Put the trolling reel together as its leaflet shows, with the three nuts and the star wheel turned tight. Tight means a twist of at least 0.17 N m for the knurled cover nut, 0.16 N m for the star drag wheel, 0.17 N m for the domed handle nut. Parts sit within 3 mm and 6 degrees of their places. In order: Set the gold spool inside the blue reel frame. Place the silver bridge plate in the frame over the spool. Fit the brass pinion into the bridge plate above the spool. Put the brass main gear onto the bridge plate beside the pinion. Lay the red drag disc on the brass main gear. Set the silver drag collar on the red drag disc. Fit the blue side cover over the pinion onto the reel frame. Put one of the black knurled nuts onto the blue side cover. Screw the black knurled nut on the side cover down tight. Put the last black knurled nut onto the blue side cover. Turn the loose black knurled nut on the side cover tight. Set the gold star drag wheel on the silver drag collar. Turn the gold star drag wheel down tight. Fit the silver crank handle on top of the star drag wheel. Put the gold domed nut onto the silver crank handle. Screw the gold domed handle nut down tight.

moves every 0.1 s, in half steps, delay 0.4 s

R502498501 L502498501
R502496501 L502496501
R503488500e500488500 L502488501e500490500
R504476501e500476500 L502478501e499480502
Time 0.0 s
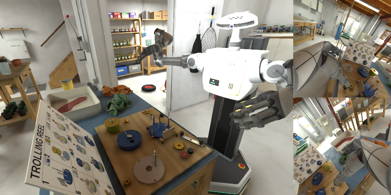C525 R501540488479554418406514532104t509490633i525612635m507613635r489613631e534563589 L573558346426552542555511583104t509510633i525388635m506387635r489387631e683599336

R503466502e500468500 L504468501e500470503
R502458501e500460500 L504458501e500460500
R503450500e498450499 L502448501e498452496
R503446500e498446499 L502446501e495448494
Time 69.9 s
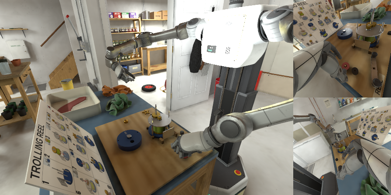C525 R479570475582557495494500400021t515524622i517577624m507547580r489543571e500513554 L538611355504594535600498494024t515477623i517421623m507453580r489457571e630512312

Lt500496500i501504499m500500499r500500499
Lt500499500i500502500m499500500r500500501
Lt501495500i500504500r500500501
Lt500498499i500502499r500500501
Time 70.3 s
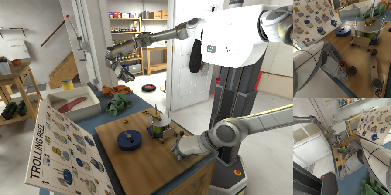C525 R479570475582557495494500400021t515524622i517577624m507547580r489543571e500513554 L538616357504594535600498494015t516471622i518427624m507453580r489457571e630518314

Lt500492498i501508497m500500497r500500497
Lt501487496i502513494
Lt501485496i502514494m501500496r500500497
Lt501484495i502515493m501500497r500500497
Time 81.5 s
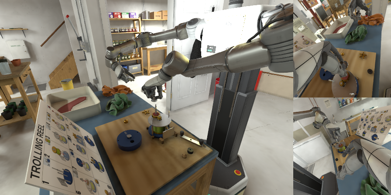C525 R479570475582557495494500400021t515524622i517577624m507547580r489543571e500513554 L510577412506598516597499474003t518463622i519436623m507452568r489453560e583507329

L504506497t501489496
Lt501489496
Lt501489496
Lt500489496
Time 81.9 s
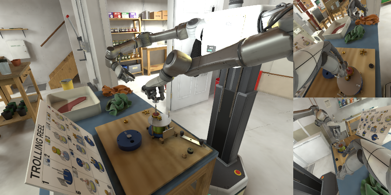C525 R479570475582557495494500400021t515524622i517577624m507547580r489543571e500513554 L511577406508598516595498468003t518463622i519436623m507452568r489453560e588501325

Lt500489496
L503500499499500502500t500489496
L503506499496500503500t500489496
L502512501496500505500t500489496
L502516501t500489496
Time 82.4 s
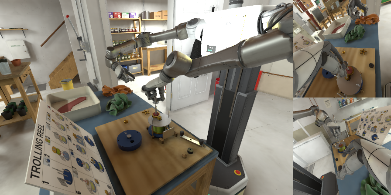C525 R479570475582557495494500400021t515524622i517577624m507547580r489543571e500513554 L511577406508598516595498468003t518463622i519436623m507452568r489453560e588501325

L503518499t500489496
L503518499t500489496e496508503
L503514499t500489496
L503508499t500489496
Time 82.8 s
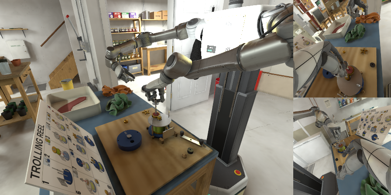C525 R479570475582557495494500400021t515524622i517577624m507547580r489543571e500513554 L511580406505599514595499468003t518463622i519436623m507452568r489453560e588505326

Lt500489496
Lt500489496
Lt500489496
Lt500489496
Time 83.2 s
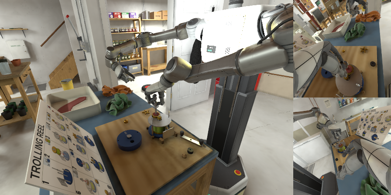C525 R479570475582557495494500400021t515524622i517577624m507547580r489543571e500513554 L511583406505599514595499468003t518463622i519436623m507452568r489453560e587506326

Lt500489496
L503500499t500489496
L503512499t500489496
L504524500t500489496
L504536500t500489496
L503542499t500489496
L503532499t500489496
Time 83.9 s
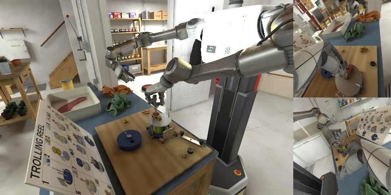C525 R479570475582557495494500400021t515524622i517577624m507547580r489543571e500513554 L511584406505599514595499468003t518463622i519436623m507452568r489453560e588507326

L503518499t500492497i501508496
L503508499t500497499i500503499
Lt500501500i500499500
hold
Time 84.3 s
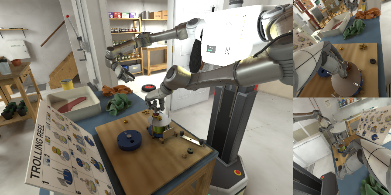C525 R479570475582557495494500400021t515524622i517577624m507547580r489543571e500513554 L511592406506599514595499468003t518463622i519436623m507452568r489453560e588513327

Lt500501500i500499500
Lt500501500
Lt500503500i500497500
Lt500504500i500496500
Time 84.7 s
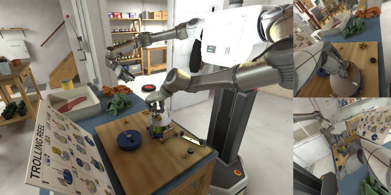C525 R479570475582557495494500400021t515524622i517577624m507547580r489543571e500513554 L511594406505599514595499468005t517464622i518435624m507452568r489453560e588516327

Lt500503500m500500501r500501501
Lt500501500m500501506r500502505
L503488499i499499500r500503507
L498474495t500501500i499498500m500500506r500503507
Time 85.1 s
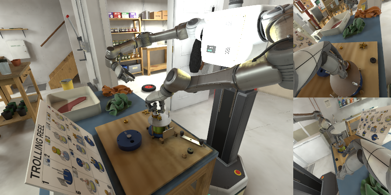C525 R479570475582557495494500400021t515524622i517577624m507547580r489543571e500513554 L511594406505599514595499468008t517466622i519433624m507452568r489453560e588516327

L485470480502496501500t499504501i499496500m500500506r500501506
L469474463502490501500m500500506
L452484448501486503500t500503500e490476502
L439494437503484504500m500500502r500500501
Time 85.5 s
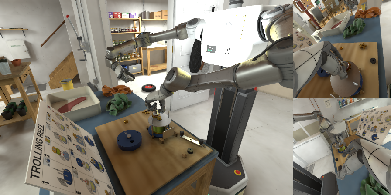C525 R479570475582557495494500400021t515524622i517577624m507547580r489543571e500513554 L511592406505599514595499468011t517468622i518430624m507453573r489456566e588515327

L434498430503482504500
L436500431501482503500
L439506434500480504500
L441516438502478505500
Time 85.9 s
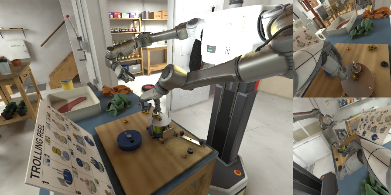C525 R479570475582557495494500400021t515524622i517577624m507547580r489543571e500513554 L502588397503599515597501476016t516472622i517426624m507453579r489456571e588509326

L454536449503484504500
L468552465
L485550481e484530519
L498536495
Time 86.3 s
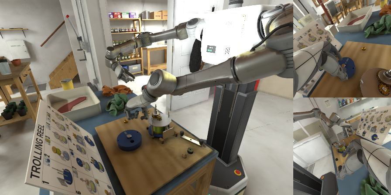C525 R479570475582557495494500400021t515524622i517577624m507547580r489543571e500513554 L487589383499598517599503490017t516472622i517426624m507453580r489456571e585509328

L503518499
L504506500499500502500
hold
hold
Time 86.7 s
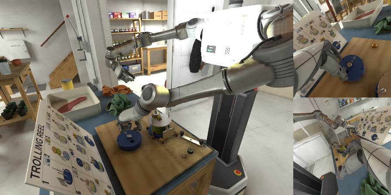C525 R479570475582557495494500400021t515524622i517577624m507547580r489543571e501513555 L480599376498598518600503495017t516472622i517426624m507453580r489456571e582515331

hold
L500506504
L495516511
L493526514
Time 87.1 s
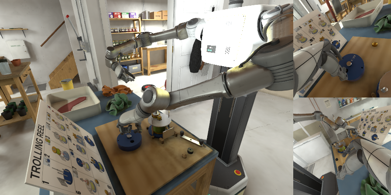C525 R479570475582557495494500400021t515524622i517577624m507547580r489543571e501513555 L480601376497598518600504495017t516472622i517426624m507453580r489456571e583518332

L489532517
L493532514
L497530510t500498500i500502500
L500524504t501495500i501506500
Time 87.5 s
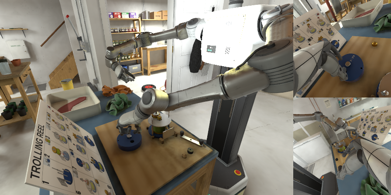C525 R479570475582557495494500400021t515524622i517577624m507547580r489543571e501513554 L479603377497598518600504495017t516472622i517426624m507453580r489456571e582520333

L503520504t501492500i501509500
L504510502t502490500
Lt500499501i500505500
Lt500497499i501505498m500500499
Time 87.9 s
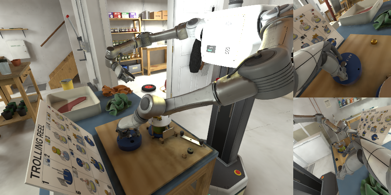C525 R479570475582557495494500400021t515524622i517577624m507547580r489543571e501513554 L477611380497598518600504495015t516472622i517427624m507453580r489456571e579526337

Lt500491496i502512494m500500497r500500497
Lt501485495i503515492m500500496
Lt501486495r500500497
Lt501485496m500500497r500500497
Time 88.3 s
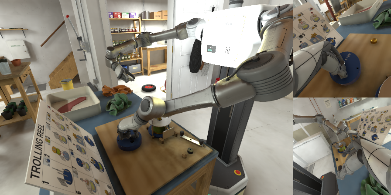C525 R479570475582557495494500400021t515524622i517577624m507547580r489543571e500513554 L477612381497598518600504495008t517466623i518432625m507453580r489456571e579528338

Lt501486496m500500497r500500497
L503498499t501486496m500500497r500500497
L503486499t501486496m500500497r500499497
L503466499t501488497i502512495m500500497r500499497
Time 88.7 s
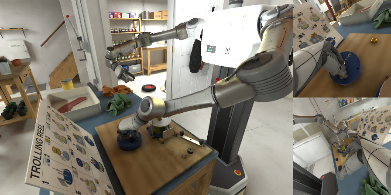C525 R479570475582557495494500400021t515524622i517577624m507547580r489543571e500513554 L477612381497598518600504495007t517466621i519434623m507453576r489456568e579528338

L503436499t501489497i502511496m500500497r500499497e494450486
L504412500t500491497i501509496m500500497r500499497
L504396500t501489496i502511495m500499497
L504396500t501488496i502513494r500499499
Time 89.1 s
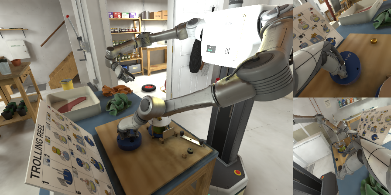C525 R479570475582557495494500400021t515524622i517577624m507547580r489543571e500513554 L477611381497598518600504495006t517466622i519434623m507453572r489456564e579527338

L509408504t501486495i503514493r500499499
L514426507500502500500t501486495i503515493e497438492
L517452506500514500500t501486495e492442498
L515474505501528498500t501486495e487446505
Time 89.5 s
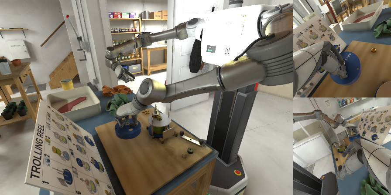C525 R479570475582557495494500400021t515524622i517577624m507547580r489543571e501513555 L477592380496598518600505495007t517466622i518434624m507452568r489455560e580515333

L512486503501536498500t501486495e480438513
L512488503500536500500t501486495e468430524
L512486503500536500500t501486495e469434527
L513488504498536499500t501486495
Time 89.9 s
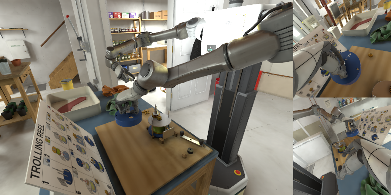C525 R479570475582557495494500400021t515524622i517577624m507547580r489543571e500513554 L480579382498598518599504488007t517466622i519434623m507452568r489454560e581502330

L514490507498536499500t501486495
L517490511500538500500t501485495
L518494509501538498500t501485495
L519492507501536498500t501486495
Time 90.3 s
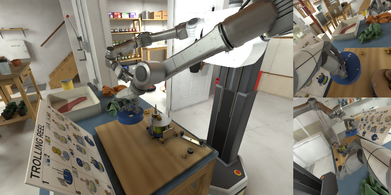C525 R479570475582557495494500400021t515524622i517577624m507547580r489543571e500513554 L482577382503598518592504461007t517466622i519434623m507452568r489454560e577488333

L518492509500536500500t501486495
L518492509500538500500t501485495
L518494509500538500500t501485495
L518492509500536500500t501485495e480522517
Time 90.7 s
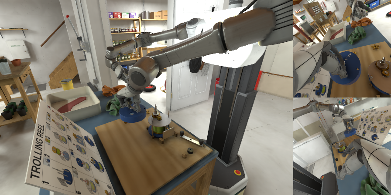C525 R479570475582557495494500400021t515524622i517577624m507547580r489543571e501513555 L485575384508598516578504437007t517466622i519434623m507452568r489454560e577493333

L518492509501536498500t501485495e479516521
L517492506501536498500t501485495e472516526
L517494506500536500500t501485495e474514525
L519494507500536500500t501485495e474514525
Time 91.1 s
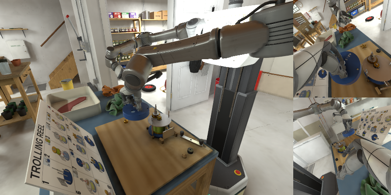C525 R479570475582557495494500400021t515524622i517577624m507547580r489543571e501513555 L488574386511598513557504418007t517466622i519434623m507452568r489454560e576501334

L518494509500538500500t501485495e470512530
L516490508498538499500t501485495
L518492509498536499500t502485495
L518492509500536500500t502485495
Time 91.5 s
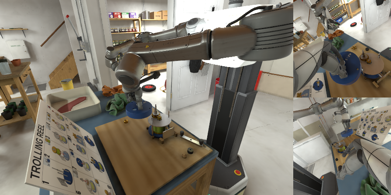C525 R479570475582557495494500400021t515524622i517577624m507547580r489543571e501513555 L492574388515598510533505406007t517466622i519434623m507452568r489454560e572503337

L518492509500536500500t502485495
L519492507498536499500t502485495i502514494
L518492509498536499500t502485495
L518492509500536500500e470498534
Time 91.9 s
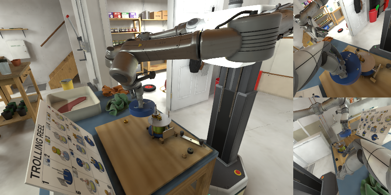C525 R479570475582557495494500400021t515524622i517577624m507547580r489543571e501513555 L495572390517598505505504400007t517466622i519434623m507452568r489454560e567504342

L518494509500536500500e473498533
L519494507500536500500e473500533
L521492508498536499500
L521492508498536499500
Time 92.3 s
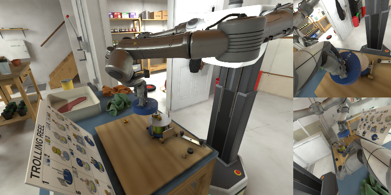C525 R479570475582557495494500400021t515524622i517577624m507547580r489543571e501513555 L498571391517598500477504403007t517466622i519434624m507452568r489454560e563505347

L520494510500538500500
L518492509500536500500
L520492510501536498500
L521494508498536499500
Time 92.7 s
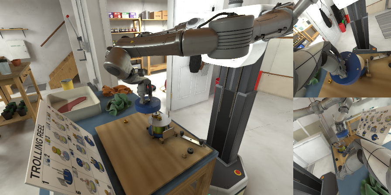C525 R479570475582557495494500400021t515524622i517577624m507547580r489543571e501513555 L502570393517598495451504413007t517466622i519434624m507452568r489454560e559504352

L519494507498536499500e483494525
L518492509500536500500e484482523
L518490509500536500500e484474523
L520492510500536500500e483466525
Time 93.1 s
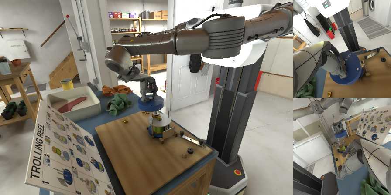C525 R479570475582557495494500400021t515524622i517577624m507547580r489543571e501513554 L505569395515598491429505430007t517466622i519434624m507452568r489454560e557504356

L519494507500536500500e484464523
L517494506500536500500e483470525
L515494505500536500500e485472526
L513494504500536500500e483468530
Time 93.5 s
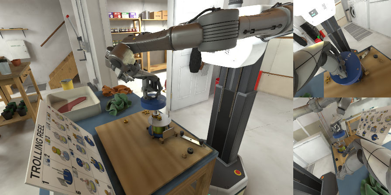C525 R479570475582557495494500400021t515524622i517577624m507547580r489543571e501513555 L508568396512598487412504452007t517466622i519434624m507452568r489454560e554500359

L512496503500536500500e485468531
L510496503500536500500e489484523
L515502505500528500500e492492516
L521508508500520500500e493490514
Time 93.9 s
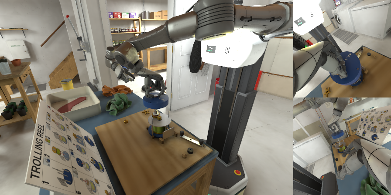C525 R479570475582557495494500400021t515524622i517577624m507547580r489543571e501513555 L511568398508598484402504478007t517466622i519434624m507452568r489454560e552492363

L519516507e492492516
L513522504e494504513
L508516502500500500500
L504506500
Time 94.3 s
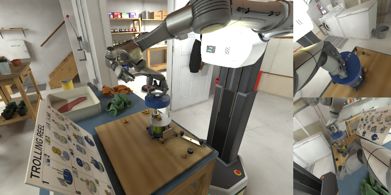C525 R479570475582557495494500400021t515524622i517577624m507547580r489543571e501513555 L513568399504598483400504502007t517466622i519434624m507452568r489454560e551486367

hold
hold
hold
L504504500499498502500
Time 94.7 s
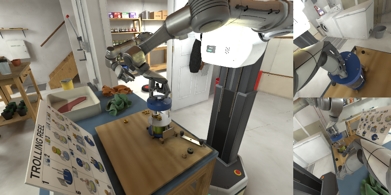C525 R479570475582557495494500400021t515524622i517577624m507547580r489543571e500513554 L515573400504598482400505505007t517466622i519434624m507452568r489454560e550486368

L504514500499496502500
L504526500
L503532499502498501500
L503534499
L504536500
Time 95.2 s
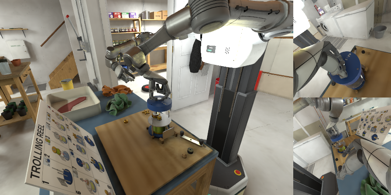C525 R479570475582557495494500400021t515524622i517577624m507547580r489543571e501513555 L515574400503598482400504504007t517466622i519434624m507452568r489454560e550486368

L504530500499500502500
L504522500e495514511
L503516499
L503512499
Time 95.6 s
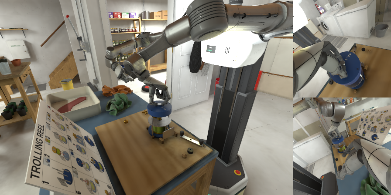C525 R479570475582557495494500400021t515524622i517577624m507547580r489543571e500513555 L515583400503598483400504502007t517466622i519434624m507452568r489454560e549493369

L503508499
hold
hold
hold
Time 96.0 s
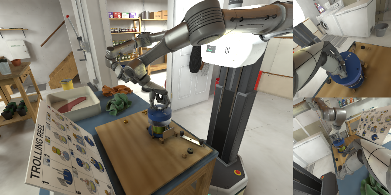C525 R479570475582557495494500400021t515524622i517577624m507547580r489543571e500513555 L515587400503598482400504502007t517466622i519434624m507452568r489454560e549495370

L504504502
L502512501
L503518499
L503518499
L503514499500500500500
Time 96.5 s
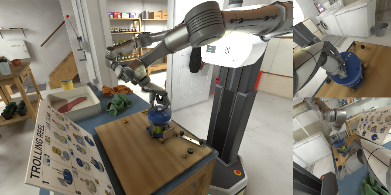C525 R479570475582557495494500400021t515524622i517577624m507547580r489543571e500513554 L515588400503598482400503502007t517466622i519434624m507452568r489454560e549496370

L503510499t502489496i502511495
L504506500t500496499i500504499
Lt500501500i500499500
hold
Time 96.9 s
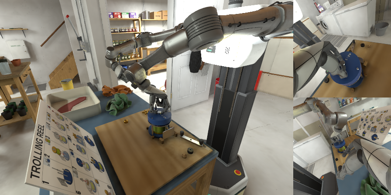C525 R479570475582557495494500400021t515524622i517577624m507547580r489543571e500513554 L515592400503598483400504502007t517466622i519434624m507452568r489454560e549499371

Lt500501500i500499500
Li500499500
Lt500502500i500497500
Lt500503500
hold
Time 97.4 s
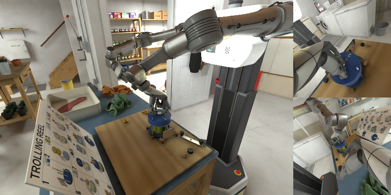C525 R479570475582557495494500400021t515524622i517577624m507547580r489543571e500513554 L515594400503598482400504502010t517468622i518432624m507452568r489454560e549501371

hold
hold
Lt500501500
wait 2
L503484499
L503470499
L503464499t500499501m500501505r500502505e500476500
L503466499i499500500m500502508r500503507e496478503
L503478499t500499500m500501509r500502509
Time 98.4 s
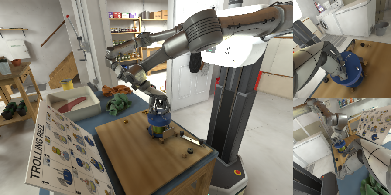C525 R479570475582557495494500400021t515524622i517577624m507547580r489543571e500513554 L515594400503598482400504502014t516470622i518429624m507452568r489454560e549501371

Lm500500507r500501506
Lm500499505r500500504
Lr500500502
Li500499500
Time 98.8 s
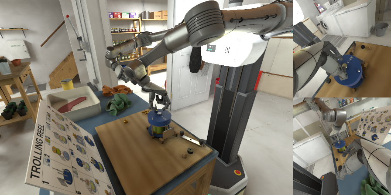C525 R479570475582557495494500400021t515524622i517577624m507547580r489543571e500513554 L515587400503598482400503502013t516470622i518429624m507453572r489456564e549495370

Lt499503504i500496504m499500505r500500501
Lt497514510i501482511m498495524
Lt494529512i504469512m497471547
Lt494533507i505470506m500446548
